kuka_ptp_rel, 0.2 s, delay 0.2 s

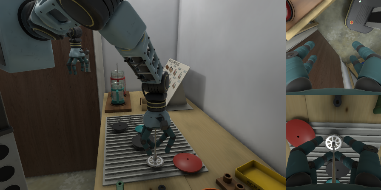R joints 59 107 -101 118 -107 53 55, 240 -489 846, -5 -6 -100, -79 61 0, 43, tips 19 -29 131, 19 30 131, -19 9 127, -19 -7 126. L joints 83 62 -88 126 -95 89 -101, 383 203 999, 0 0 -100, -97 -26 0, 80, tips 19 48 131, 19 -48 131, -19 -48 131, -19 48 131. Torso joints 758. Base. Camera -177 -793 1201, 71 62 -32, 66 -76 -1

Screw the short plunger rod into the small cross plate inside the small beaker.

R: PTP_REL {A1 -0.01, A2 -0.36, A3 0.19, A4 -0.33, A5 2.19, A6 0.57, A7 17.67}
R: GRIP(43.1)
L: GRIP(80.4)
